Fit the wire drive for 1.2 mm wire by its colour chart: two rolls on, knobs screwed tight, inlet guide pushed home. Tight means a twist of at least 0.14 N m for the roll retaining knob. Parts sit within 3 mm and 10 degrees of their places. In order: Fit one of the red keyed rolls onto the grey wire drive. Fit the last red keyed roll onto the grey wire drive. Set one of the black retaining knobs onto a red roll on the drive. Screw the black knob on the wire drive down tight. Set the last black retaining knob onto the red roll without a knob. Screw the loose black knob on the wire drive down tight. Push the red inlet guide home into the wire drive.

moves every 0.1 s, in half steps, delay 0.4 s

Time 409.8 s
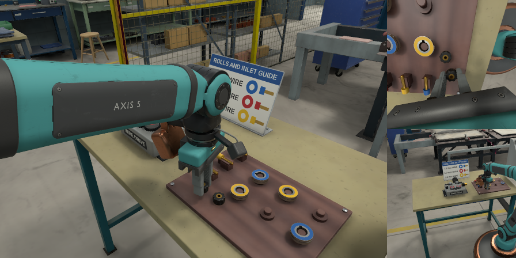C531 R503605363500600500450500413025

R430460615501406502500
R428470616501406502500
R428478619501406502500
R428486619501406502500
R430494618501408502500
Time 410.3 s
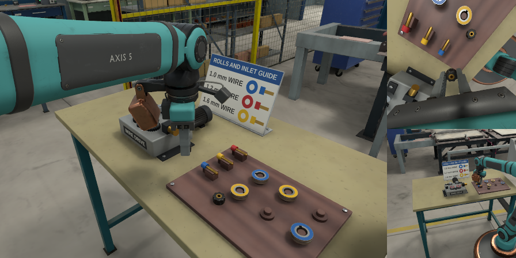C531 R492589382500600499512499401025

R434502607501416502500
R444508593501426502500
R454510570501442502500
R468510548502458499500
R481506528502474499500
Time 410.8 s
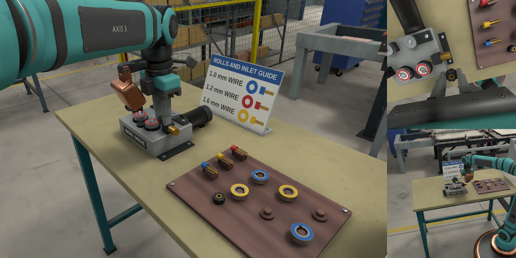C531 R477586407500600499572499431025

R489502513
hold
hold
hold
R502506496
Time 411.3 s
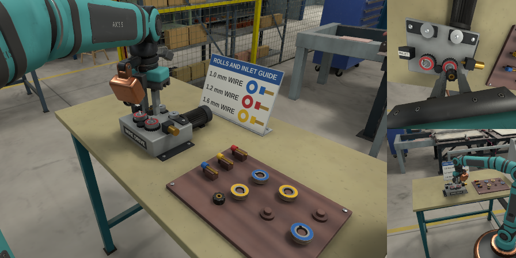C531 R469588420500600500592499461025

R502514496
R502518496
R500516497
R500514497
R499514496
R499512496
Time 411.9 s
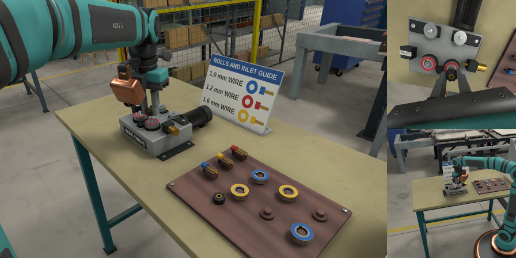C531 R469590420500600500592500461025

R499512498500508500500
R499506498500546500500
R500500497500590500500
R500500497500626500500
R500500497500640500500
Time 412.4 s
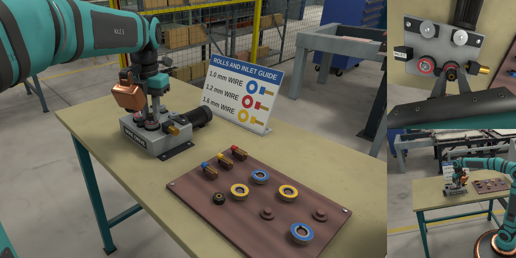C531 R469593420500600500592500461025

R500500497500644500500
R500500497502644499500
R500500497502644499500
R499500498502644499500
R499500498502644499500
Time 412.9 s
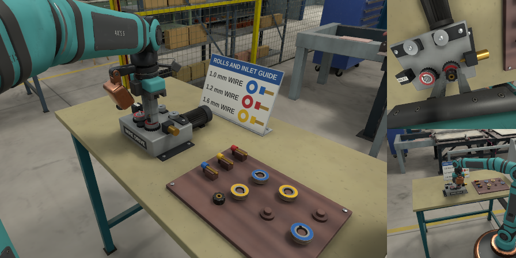C531 R469594420500600500544500410025

R499500498502644499500
R499500498500642500500
R500500497500642500500
R500500497502644499500
R500500497499644498500
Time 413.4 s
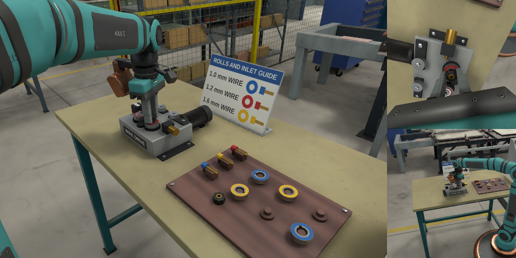C531 R469594420500600500444500417025

R500500497499644498500
R500498497499644498500
R502498499499644498500
R500498497499644498500
R500498497499644498500
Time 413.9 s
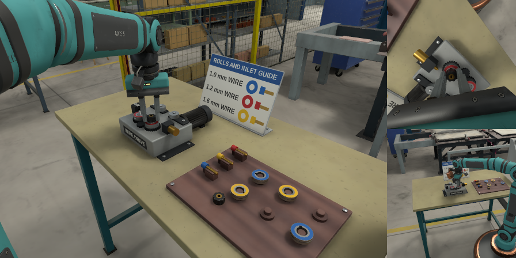C531 R469594420500600500400500506025

R500498497499644498500
R500498497499644498500
R500498497499644498500
R500498497499644498500
R500498497499644498500
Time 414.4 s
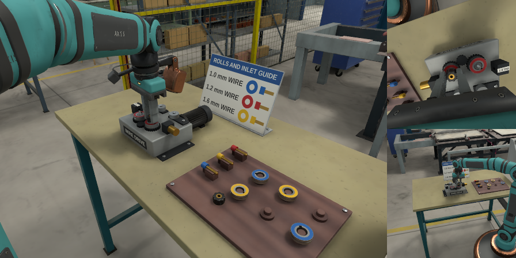C531 R468594420500600500446499584025

R500498497500644500500
R500498497500644500500
R500498497500644500500
R500498497498636501500
R500498497500596500500
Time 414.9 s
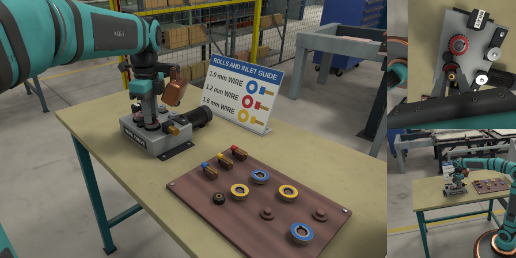C531 R468594420500600500546500589025

R500498497500552500500
hold
hold
hold
hold
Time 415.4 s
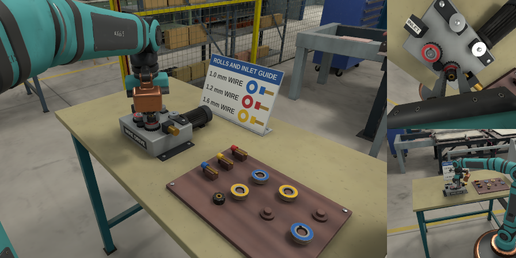C531 R469594420500600500600500508025

R500498497500454500510
R500498497500406500508
R500498497500370500500
R498496497500360500500
R498496497500358500500
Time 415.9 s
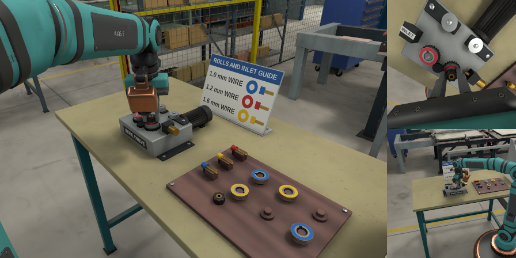C531 R469594420500600500600500504029

R499496498500358500500
R500498497500358500500
R500498497500358500500
R500498497500358500500
R499498498500356500500
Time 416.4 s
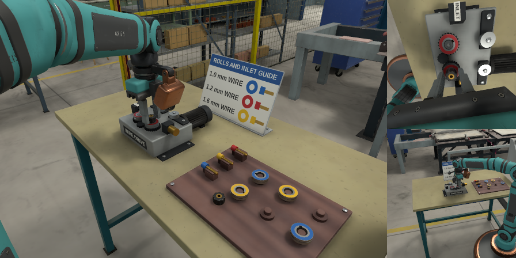C531 R469594420500600500557500582033

R499498498500356500500
R499498498500358500500
R500496497501358502500
R500496497501358502500
R500496497501358502500
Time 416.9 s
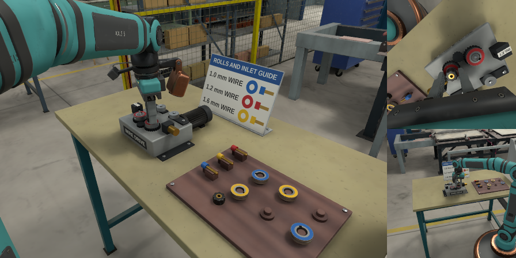C531 R469594420500600499448501585033

R499498498500358500500
R499498498500358500500
R499498498500358500500
R499498496501358502500
R499498496501358502500
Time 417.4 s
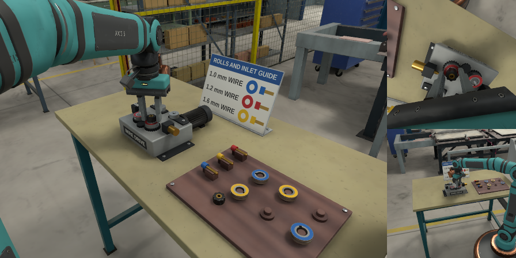C531 R469594420500600500400500498033

R500496497500358500500
R500496497500358500500
R499496498500356500500
R499498498498356501500
R499498498500358500500
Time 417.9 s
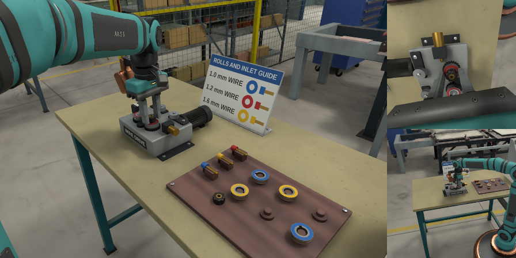C531 R469594420500600500451500413033

R499498498500358500500
R500498497500358500500
R500496497500364500500
R500498497499404498500
R499498498500448500500
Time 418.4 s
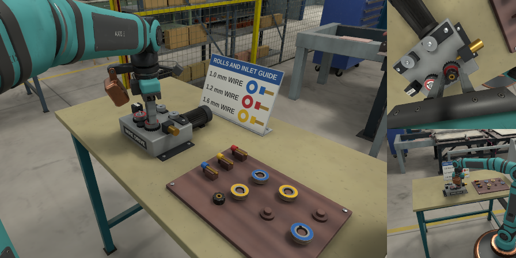C531 R469594420500600500542500409033

hold
hold
hold
hold
R499496496500548500467
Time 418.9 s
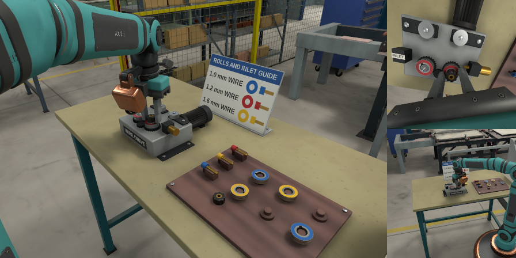C531 R469594420500600500592500462033

R499496496500594500500
R500496497500630500500
R500496497500640500500
R499496498500642500500
R499496498500642500500
R499496498500642500500
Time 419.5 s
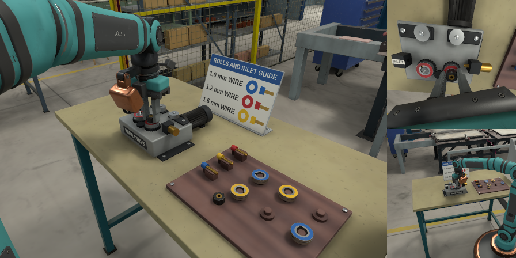C531 R469594420500600500576500435025

R499496498500642500500
R499496498500644500500
R499496498500644500500
R500496500500642500500
R500496500500642500500
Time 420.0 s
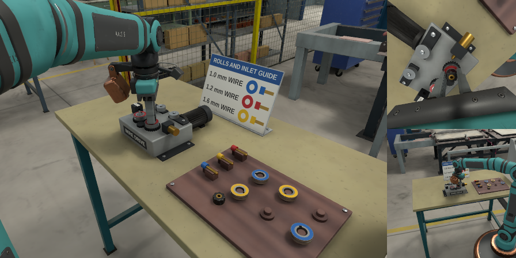C531 R469594420500600500493500400025

R500496500500642500500
R500496500500644500500
R500496500500642500500
R500496500500642500500
R501496502500642500500
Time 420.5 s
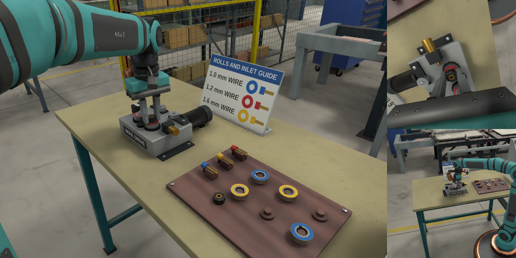C531 R469594420500600500406500465025

R501496502500644500500
R501496502500644500500
R503496500500642500500
R503496500500642500500
R503496500500642500500
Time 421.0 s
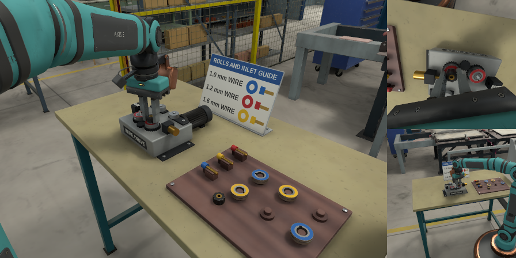C531 R468594420500600500423500564025

R502496499500642500500
R502496499499642498500
R503496498499642498500
R503496498499644498500
R503496498500644500500
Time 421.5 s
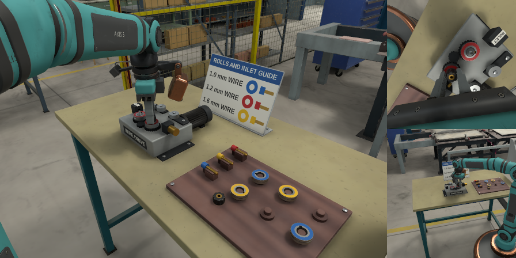C531 R468594420500600500516500599025

R503496498500636500500
R502496496499596498500
hold
R500496497500516500500
hold
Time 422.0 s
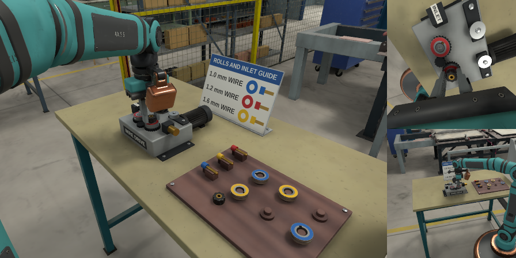C531 R468594420500600500589500545025

hold
hold
R500496497500454500510
R500496497500406500508
R500496497500370500500
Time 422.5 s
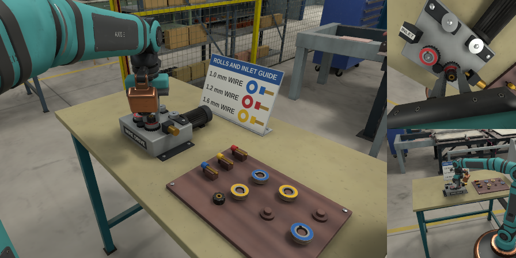C531 R469594420500600500600500504025

R500498497500358500500
R500498497500358500500
R500498497500358500500
R499498498502358499500
R499498498502358499500
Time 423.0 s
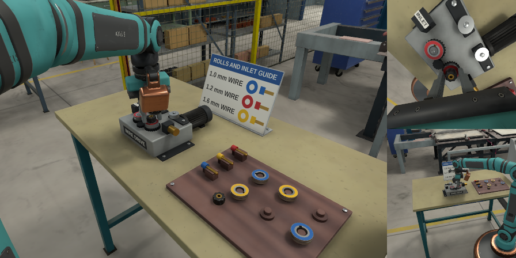C531 R469594420500600500590500543033

R498498497502358499500
R499496496500358500500
R500496497500356500500
R500496497500356500500
R499498498500358500500
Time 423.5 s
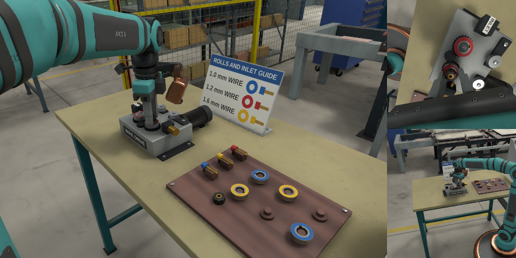C531 R469594420500600500498500600033

R499498498500358500500
R499498498500358500500
R500498497501358502500
R500498497501358502500
R500496497501358502500
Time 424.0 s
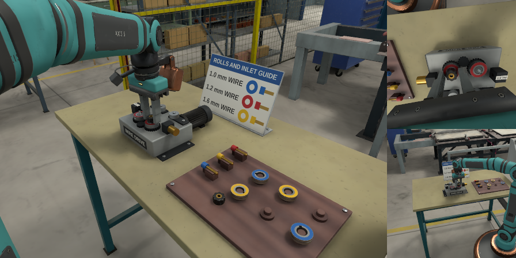C531 R469594420500600500418500557033

R499496498500358500500
R499496498500358500500
R499498498500358500500
R500498497500358500500
R500498497500356500500
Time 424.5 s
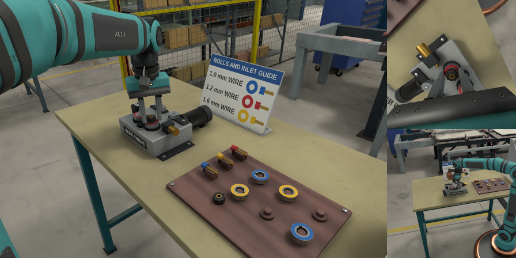C531 R469594420500600500409500458033

R499498496500356500500
R499498498500358500500
R499498498500358500500
R499496498499358498500
R500496497499364498500
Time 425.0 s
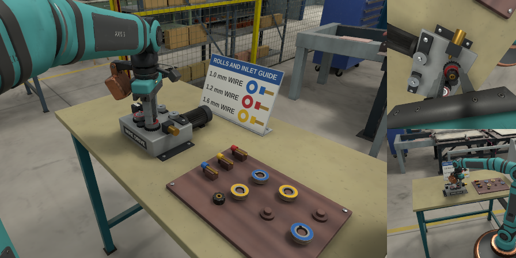C531 R469594420500600500502500400033

R500496497499404498500
R500498497500448500500
hold
hold
hold
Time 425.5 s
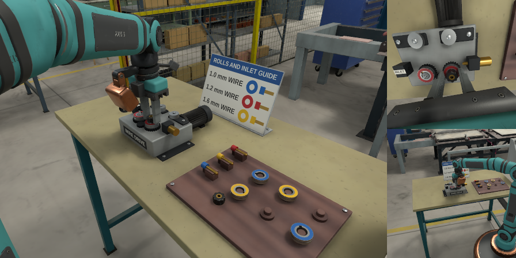C531 R469594420500600500586500449033

hold
R498498497500548500467
R498498497500594500500
R499498498500630500500
R499498498500640500500
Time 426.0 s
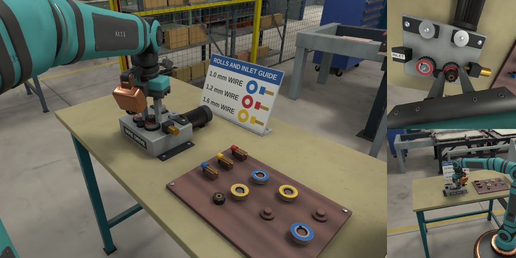C531 R469594420500600500592500462033

R499498498500642500500
R499498498500642500500
R499498498500642500500
R499498498500642500500
R498498501500644500500
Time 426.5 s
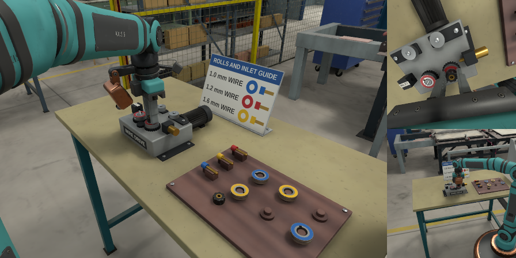C531 R469594420500600500534500406025

R498498501500644500500
R498498501500644500500
R498498501500642500500
R500498503500642500500
R500498503500642500500
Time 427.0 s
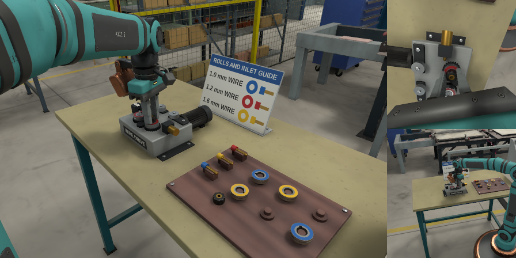C531 R469594420500600500436500423025

R500498503500642500500
R500498503500642500500
R502498503500642500500
R502498503500644500500
R502498503500644500500
